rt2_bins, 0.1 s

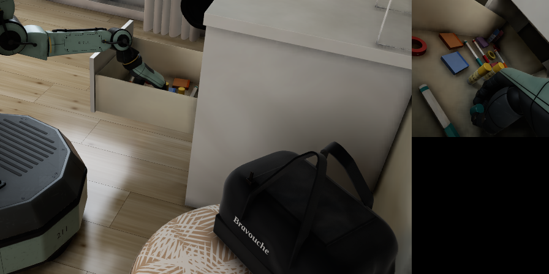R 470 -264 320, -12 1 -99, 63 -77 -8, 15, tips 20 39 148, 31 72 149, 8 74 149, -13 49 74. Camera -809 -1072 1271, 75 34 -58, 48 -87 11

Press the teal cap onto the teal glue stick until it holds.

0 128 128 131 128 128 128 255 128 129 128 128 128 128 128 128 128 128 129 127
